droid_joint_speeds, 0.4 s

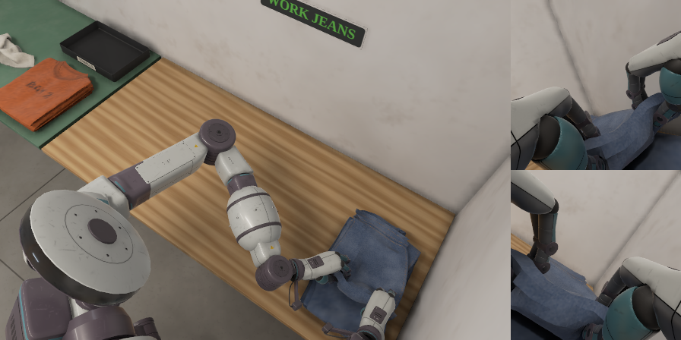R joints 54 31 -7 112 46 -60 -6, 806 -229 123, 46 20 -87, 76 41 50, 6, tips 25 45 152, 27 73 154, 6 70 154. L joints 115 24 -101 117 10 -86 112, 743 -111 124, 51 -19 -84, -86 -10 -50, 8, tips 18 -45 153, 30 -74 155, 6 -74 155. Torso joints 384. Base. Camera 256 -422 1348, 28 52 -81, 91 -42 4

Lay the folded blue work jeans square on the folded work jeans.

[-0.23, 0.04, 0.10, 0.10, 0.03, 0.15, -0.05, 1.00, 0.000, 0.000, 0.000, 0.000, 0.000, 0.000, 0.000, 0.000, 0.000, -0.07, -0.08, -0.08, 0.03, -0.15, -0.14, 0.07, 1.00, 0.003, -0.015, -0.008, -0.001, 0.008, -0.005, 0.000, 0.007, -0.001, 0.003, 0.000, 0.000, 0.000]
